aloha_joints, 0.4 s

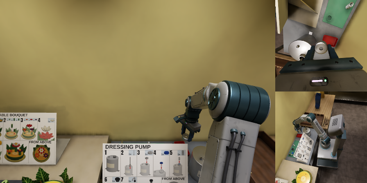R joints 34 30 15 101 -10 51 -122, 531 -197 218, -1 0 -100, 96 29 -1, 45. Torso joints 535. Base. Camera 14 140 813, 87 -9 -48, -11 -99 0
[0.591, 0.526, 0.261, 1.756, -0.171, 0.889, -2.123, 0.41, 0.535, 0.000, 0.000, 0.000]

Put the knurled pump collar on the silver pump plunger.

[0.821, 0.425, 0.338, 1.767, -0.177, 0.987, -2.617, 0.32, 0.535, 0.000, 0.000, 0.000]
